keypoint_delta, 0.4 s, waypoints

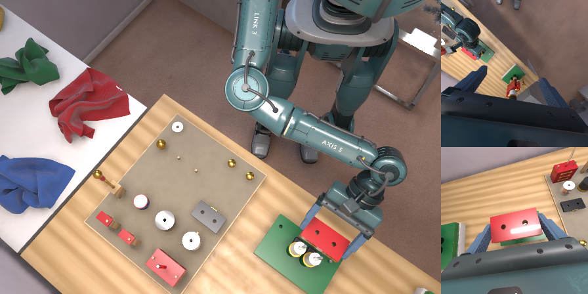R 224 786 73, -42 71 -57, -80 0 59, 93. L 486 452 123, 0 100 0, 99 0 -10, 110. Base. Camera 1767, 0 94 34, 100 0 0

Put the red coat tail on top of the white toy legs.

R481506475491499504507499491 L500500500 B500500500
